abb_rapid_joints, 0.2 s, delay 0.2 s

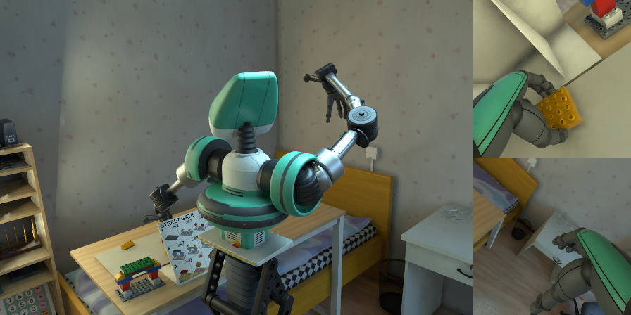R joints 120 16 -80 69 -99 95 -128, 528 -20 676, 0 0 -100, 100 0 0, 96, tips 15 -12 123, 21 106 124, 4 106 125, -13 107 122, -28 104 102. L joints -25 46 30 49 78 -97 -155, 66 583 28, 1 -2 -100, 10 99 -2, 58, tips 15 -12 125, 24 -84 125, 6 -84 125, -9 -40 60, -21 -39 55. Torso joints 445. Base. Camera -883 -835 971, 68 68 -27, 70 -71 -4
T_ROB_R: MoveAbsJ [119.9,16.2,-80.3,69.1,-99.1,94.8,-128.1], vmax, fine, tool0;
T_ROB_R: g_MoveTo 96.0;
T_ROB_R: Set_thumb [15.0,-12.0,123.1];
T_ROB_R: Set_index [21.1,105.7,124.2];
T_ROB_R: Set_middle [4.0,106.3,125.3];
T_ROB_R: Set_ring [-12.5,106.7,121.6];
T_ROB_R: Set_little [-28.1,104.4,102.2];
T_ROB_L: MoveAbsJ [-25.4,45.6,29.6,48.7,78.2,-96.9,-154.8], vmax, fine, tool0;
T_ROB_L: g_MoveTo 57.6;
T_ROB_L: Set_thumb [15.0,-11.5,124.6];
T_ROB_L: Set_index [23.9,-83.9,125.4];
T_ROB_L: Set_middle [6.2,-84.5,125.1];
T_ROB_L: Set_ring [-9.5,-40.0,60.4];
T_ROB_L: Set_little [-20.5,-39.3,54.6];
Set_torso [445.1];
Set_base [0.0,0.0,0.0];

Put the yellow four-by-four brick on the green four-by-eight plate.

T_ROB_R: MoveAbsJ [119.9,16.3,-80.3,69.2,-99.1,94.8,-128.0], vmax, fine, tool0;
T_ROB_R: Set_thumb [14.9,-12.0,123.1];
T_ROB_L: MoveAbsJ [-28.0,45.5,31.7,52.2,79.0,-97.9,-153.1], vmax, fine, tool0;
T_ROB_L: g_MoveTo 42.7;
T_ROB_L: Set_thumb [16.4,-32.3,121.6];
T_ROB_L: Set_index [22.5,-70.9,124.4];
T_ROB_L: Set_middle [6.2,-73.4,123.0];
T_ROB_L: Set_ring [-9.4,-41.0,57.5];
T_ROB_L: Set_little [-20.9,-40.3,52.0];
Set_base [0.0,-0.1,0.0];
